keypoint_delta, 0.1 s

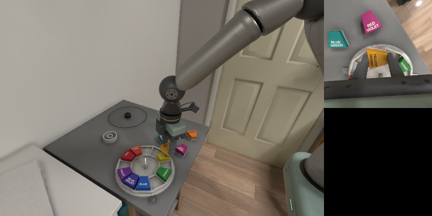R 35 413 429, 0 100 0, 46 0 -89, 39. Base. Camera 1302, 1 51 86, 100 -3 0

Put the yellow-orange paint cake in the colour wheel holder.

R482499508522501502477501498 B500500500
